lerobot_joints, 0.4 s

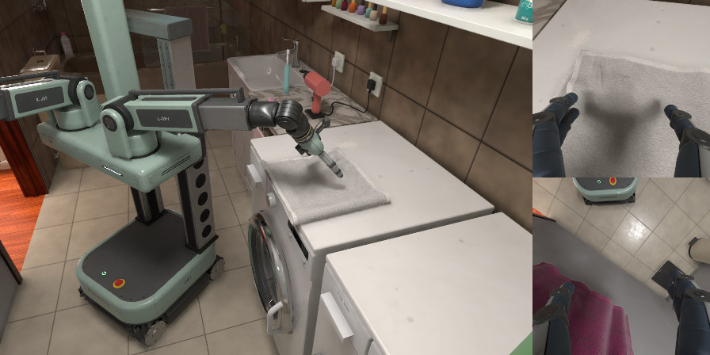R joints -22 103 261 0 -103 -68, 664 85 927, 0 0 -100, 0 100 0, 126, tips 0 -75 146, 12 74 147, -12 74 147. L joints 99 100 127 -33 -81 143, -173 756 925, -57 22 -79, 44 89 -8, 120, tips 0 70 146, 12 -68 147, -12 -67 147. Torso joints 511. Camera 695 1103 1497, -69 -44 -57, -54 84 1
{"right_j1.pos": -22.5, "right_j2.pos": 102.8, "right_j3.pos": 261.5, "right_j4.pos": 0.0, "right_j5.pos": -102.8, "right_j6.pos": -67.5, "right_grip.pos": 100, "right_thumb_x.pos": 0.0, "right_thumb_y.pos": -74.9, "right_thumb_z.pos": 145.6, "right_index_x.pos": 11.5, "right_index_y.pos": 73.6, "right_index_z.pos": 146.7, "right_middle_x.pos": -11.5, "right_middle_y.pos": 73.6, "right_middle_z.pos": 146.7, "left_j1.pos": 98.8, "left_j2.pos": 100.2, "left_j3.pos": 127.2, "left_j4.pos": -32.8, "left_j5.pos": -80.9, "left_j6.pos": 143.1, "left_grip.pos": 95, "left_thumb_x.pos": 0.0, "left_thumb_y.pos": 69.6, "left_thumb_z.pos": 145.5, "left_index_x.pos": 11.5, "left_index_y.pos": -67.6, "left_index_z.pos": 146.7, "left_middle_x.pos": -11.5, "left_middle_y.pos": -67.4, "left_middle_z.pos": 146.6, "t1.pos": 511.5}

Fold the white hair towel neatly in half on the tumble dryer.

{"right_j1.pos": -22.5, "right_j2.pos": 102.8, "right_j3.pos": 261.4, "right_j4.pos": 0.0, "right_j5.pos": -102.8, "right_j6.pos": -67.5, "right_grip.pos": 100, "right_thumb_x.pos": 0.0, "right_thumb_y.pos": -74.9, "right_thumb_z.pos": 145.6, "right_index_x.pos": 11.5, "right_index_y.pos": 73.6, "right_index_z.pos": 146.8, "right_middle_x.pos": -11.5, "right_middle_y.pos": 73.6, "right_middle_z.pos": 146.8, "left_j1.pos": 101.7, "left_j2.pos": 97.1, "left_j3.pos": 127.7, "left_j4.pos": -29.9, "left_j5.pos": -72.8, "left_j6.pos": 137.7, "left_grip.pos": 95, "left_thumb_x.pos": 0.0, "left_thumb_y.pos": 69.5, "left_thumb_z.pos": 145.6, "left_index_x.pos": 11.5, "left_index_y.pos": -67.9, "left_index_z.pos": 146.6, "left_middle_x.pos": -11.5, "left_middle_y.pos": -67.7, "left_middle_z.pos": 146.5, "t1.pos": 511.5}
